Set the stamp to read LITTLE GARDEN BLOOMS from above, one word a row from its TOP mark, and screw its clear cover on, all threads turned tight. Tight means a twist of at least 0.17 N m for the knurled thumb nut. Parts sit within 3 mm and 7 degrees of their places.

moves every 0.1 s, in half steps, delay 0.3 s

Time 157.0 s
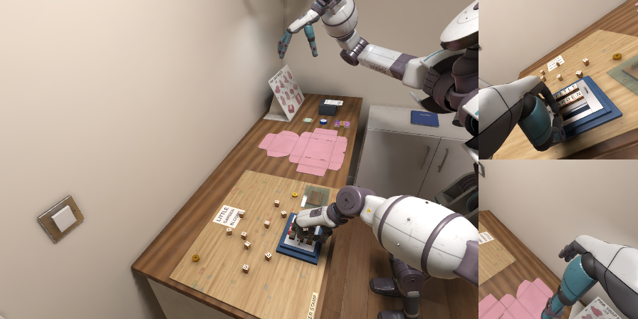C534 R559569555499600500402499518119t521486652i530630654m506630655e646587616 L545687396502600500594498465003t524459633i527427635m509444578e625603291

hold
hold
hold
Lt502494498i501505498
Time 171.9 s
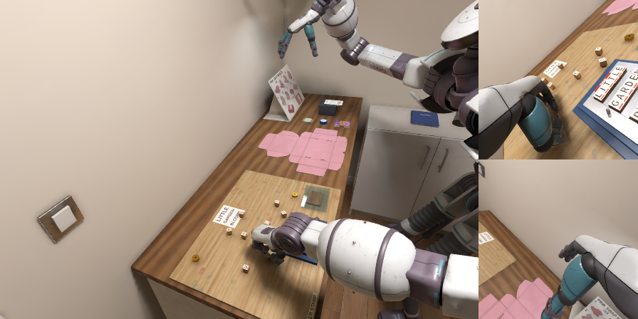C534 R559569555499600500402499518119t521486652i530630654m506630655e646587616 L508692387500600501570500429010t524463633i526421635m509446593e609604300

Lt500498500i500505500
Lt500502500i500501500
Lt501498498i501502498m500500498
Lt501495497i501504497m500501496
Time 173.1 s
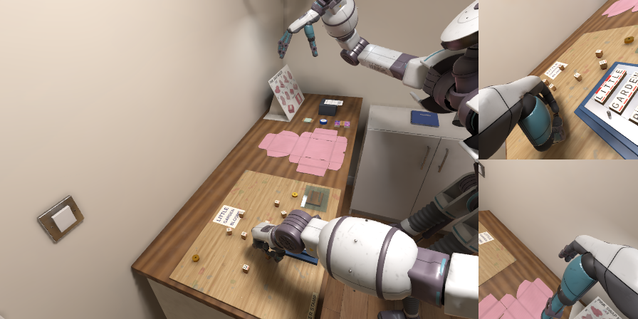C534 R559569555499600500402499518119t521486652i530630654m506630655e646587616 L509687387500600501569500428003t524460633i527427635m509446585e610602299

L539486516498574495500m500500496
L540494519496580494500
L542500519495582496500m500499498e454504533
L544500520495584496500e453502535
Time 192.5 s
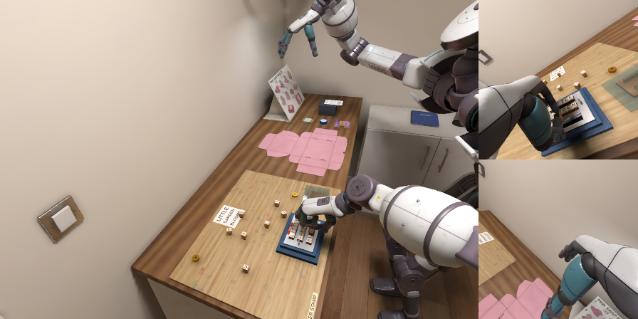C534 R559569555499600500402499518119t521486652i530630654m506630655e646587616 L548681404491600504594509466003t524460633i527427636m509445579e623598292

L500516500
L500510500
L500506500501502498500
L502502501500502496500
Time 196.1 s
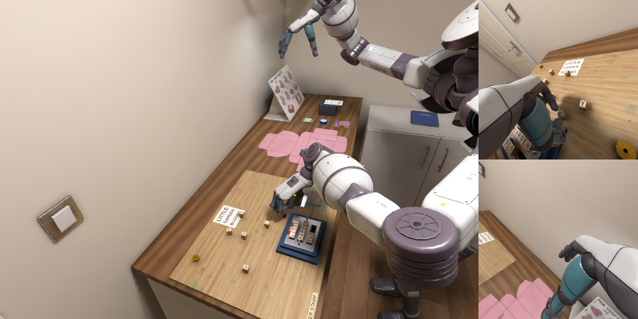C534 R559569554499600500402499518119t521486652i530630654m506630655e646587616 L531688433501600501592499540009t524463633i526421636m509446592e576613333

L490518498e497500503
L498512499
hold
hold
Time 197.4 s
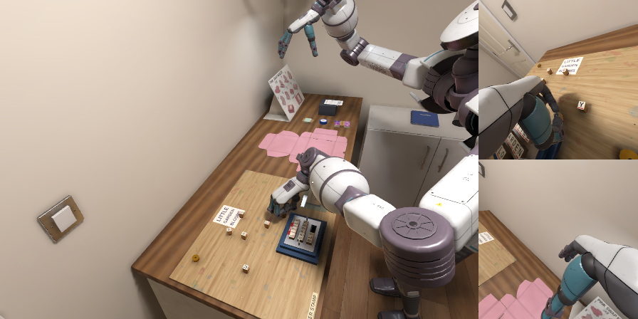C534 R559569555499600500402499518119t521486652i530630654m506630655e646587616 L528692433501600501592499540003t524459634i527426636m509446592e575614334

Lt501496498
L499490502t501494498i501506498m500500496
L500476500t501493498m500500496
L503458499t501493497i501507497m500500496
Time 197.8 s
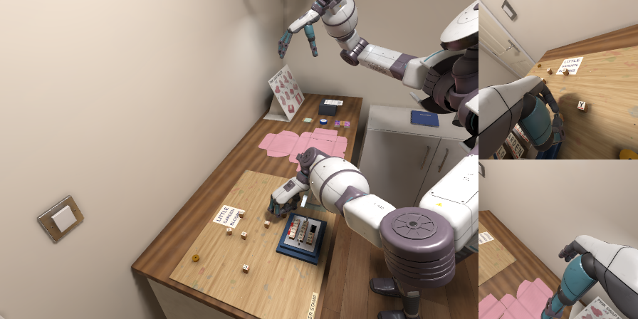C534 R559569555499600500402499518119t521486652i530630654m506630655e646587616 L528692433501600501592499540003t524460633i527427635m509446589e575614333

L503442497500502500500t501492497i501508497m500500496
L513438484499514502500m500500496e518462466
L528446464498530504500
L542466444498544506500t501491496m500500496e572458409
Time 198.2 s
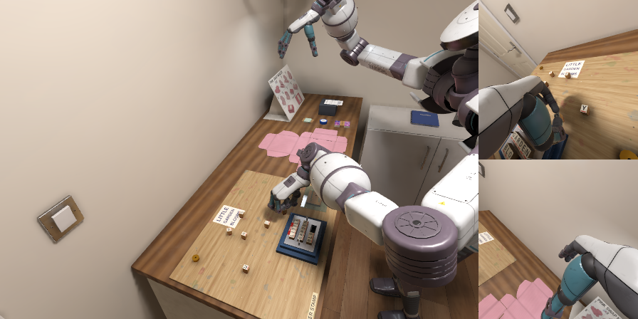C534 R559569555499600500402499518119t521486652i530630654m506630655e646587616 L528684433500600501592499539003t524460634i527427636m509446585e576611332

L555486430498554506500e602468388
L562500424500560506500e631482376
L562508422502562505500m500498498e651488378
L558510427502560505500e653484396
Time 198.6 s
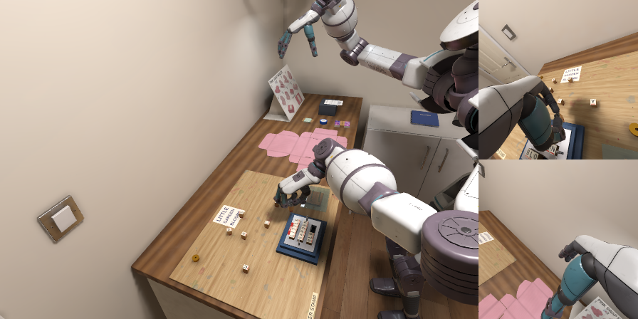C534 R559569555499600500402499518119t521486652i530630654m506630655e646587616 L537675422496600499600504509003t524460634i527428637m509446580e590602314

L540518449502542505500e612494433
L521526474504522502500e560502469
L506522492
hold
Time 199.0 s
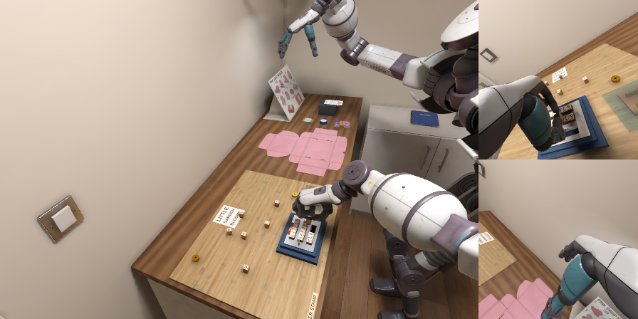C534 R560569554499600500402499518119t521486652i530630654m506630655e646587616 L549677408491600502595509469004t524460634i527428637m509444578e619600294

hold
L501500498500500500500
L501500498
L501506498502498501500
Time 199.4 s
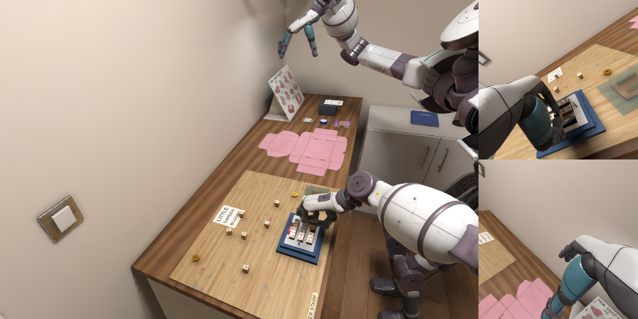C534 R559569555499600500402499518119t521486652i530630654m506630655e646587616 L549680407492600504594509466004t524460634i527428637m509444578e621600293

L500512500503498503500
L502516501
L502518501
L500518500
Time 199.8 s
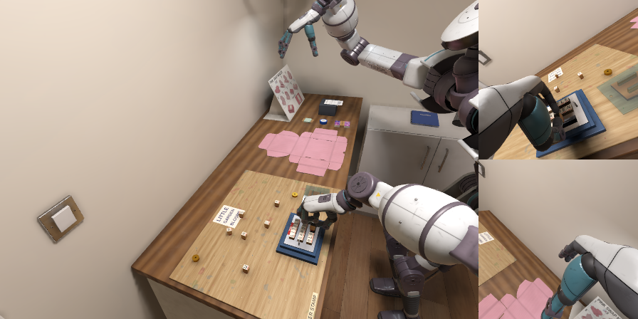C534 R559569555499600500402499518119t521486652i530630654m506630655e646587616 L549681407491599505594510467004t524460634i527428637m509444578e622601292

L500516500
L500510500
L500506500
L501502498497500497500
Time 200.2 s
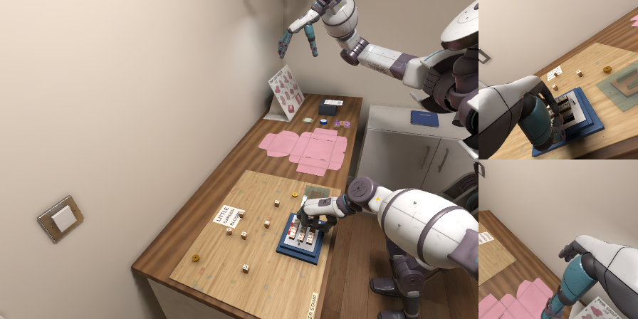C534 R559569555499600500402499518119t521486652i530630654m506630655e646587616 L549685407490599505594511467004t524460634i527428637m509444578e621602293

L501502498497500492500
L498502499494500489500
L497502501493500486500
L497502501496500490500
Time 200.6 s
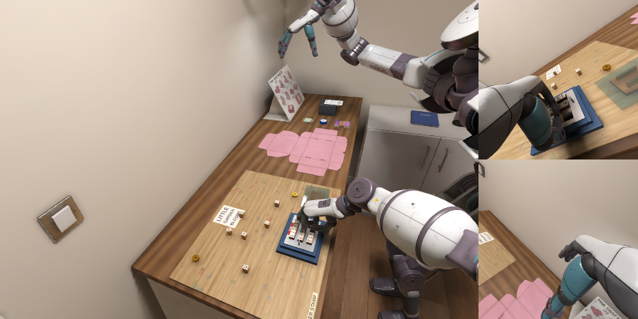C534 R559569555499600500402499518119t521486652i530630654m506630655e646587616 L550686407493600503594508467004t524460634i527428637m509444578e620602293

L500504500
L498502495502500501500
L497502492505500504500
hold
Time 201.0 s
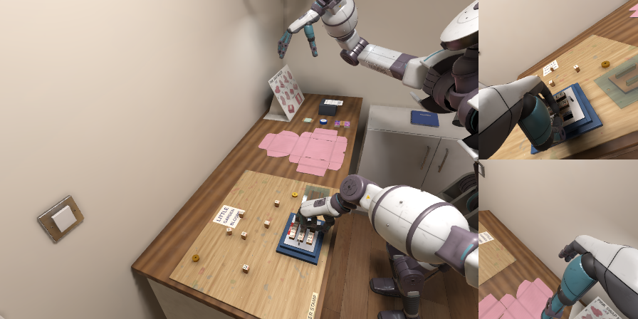C534 R559569555499600500402499518119t521486652i530630654m506630655e646587616 L549687407500600500594500466004t524460634i527427637m509444578e617602295

L501502498502500501500
hold
hold
L500500500
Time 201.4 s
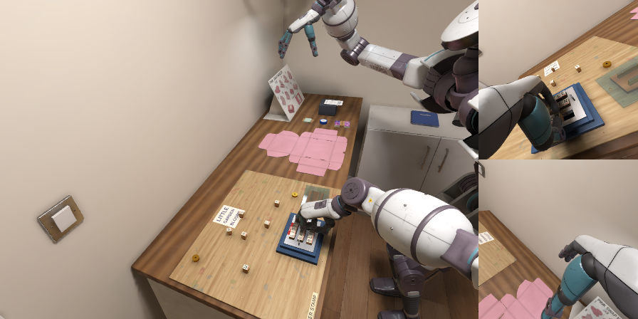C534 R559569555499600500402499518119t521486652i530630654m506630655e646587616 L549687406498600503594503466004t524460634i527427637m509444578e619602294

hold
Lt501496499i501504498
Lt500501500i500501500
L503498499i500499500
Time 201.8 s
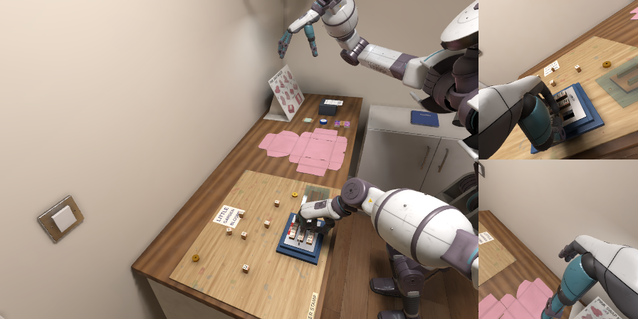C534 R559569555499600500402499518119t521486652i530630654m506630655e646587616 L549687406498600503594503466004t524460634i527428637m509444578e619602294

L505496498t500501500
L506488496t500502500i500498500
L503472499i500498500
L472468504500492500500t500505500i499495499m500500502
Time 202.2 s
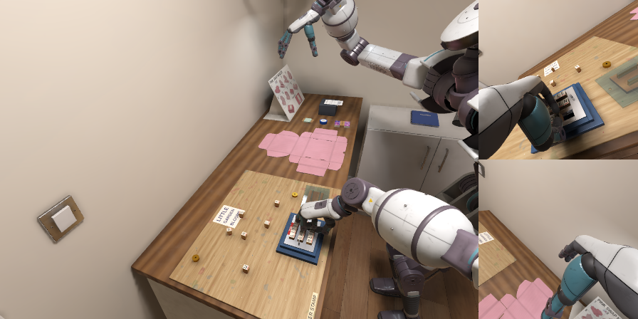C534 R559569555499600500402499518119t521486652i530630654m506630655e646587616 L549687406498600503594503466005t524461634i527426637m509444578e620602293

L419478512500480500500t500503500i499494499m500501507e440492531
L379490520499474497500t500501500m500502509e410496550
L366496521499470497500i500499499m500502509e403498562
L368500522498470499500t500499499m500500507e405500567
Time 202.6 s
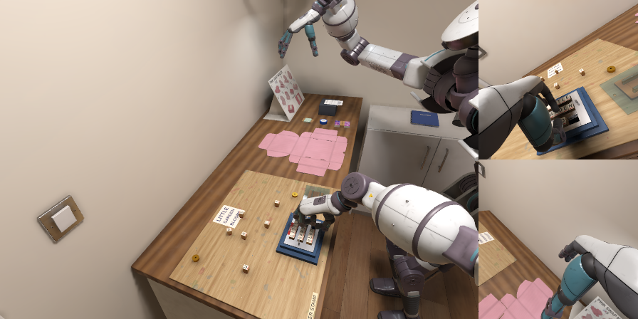C534 R560569554499600500402499518119t521486652i530630654m506630655e646587616 L542681406498600503596503473011t524464634i526422636m509444581e615600296

L371498520497470501500m500500505e410502571
L371496519498470499500t500499500e415504575
L369496520500468500500m500500502e420504580
L373508519497470501500e422508585
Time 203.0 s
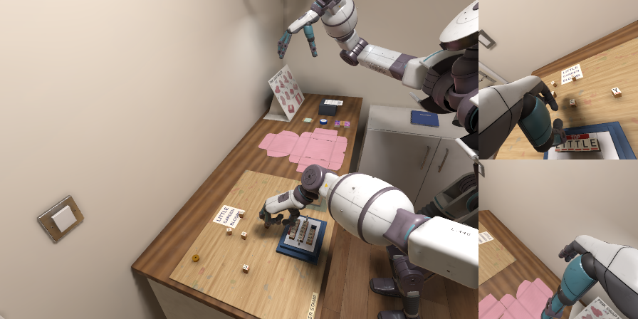C534 R559569555499600500402499518119t521486652i530630654m506630655e646587616 L513681410500600502600500495010t524464633i526421635m509446591e595600310

L375518520497472501500e428512587
L401530515499476502500e447520571
L442534509499486502500e471520544
L480530501e487516521
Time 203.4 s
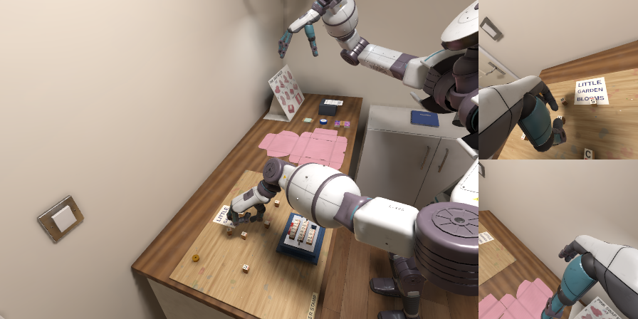C534 R559569555499600500402499518119t521486652i530630654m506630655e646587616 L486683414502600501598498517009t524463633i526421635m509446593e578602328

hold
L501502498
hold
hold
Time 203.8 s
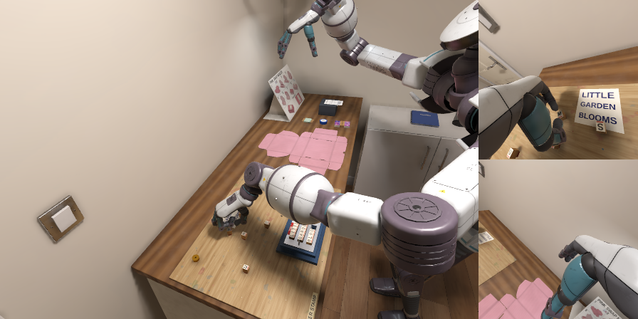C534 R559569555499600500402499518119t521486652i530630654m506630655e646587616 L478688415502600501597498523009t524463634i526421635m509446593e574605334

hold
L487512501t500501500i500499500
L477522504
L483522504500498500500
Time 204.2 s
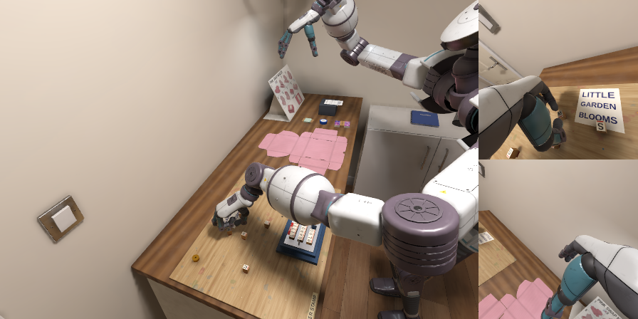C534 R559569555499600500402499518119t521486652i530630654m506630655e646587616 L478688415501600501597499523009t524463633i526421635m509446593e574605334

L493514501
L500508500
hold
hold
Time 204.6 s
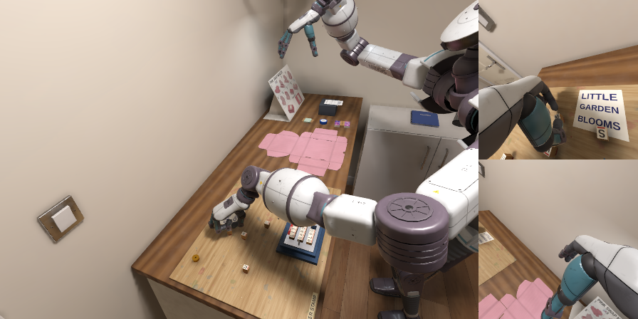C534 R559569555499600500402499518119t521486652i530630654m506630655e646587616 L474692416501600501597499524011t524464633i526420635m509446593e572607337

hold
Lt500498500i500502500
Lt500495500i500505500
hold
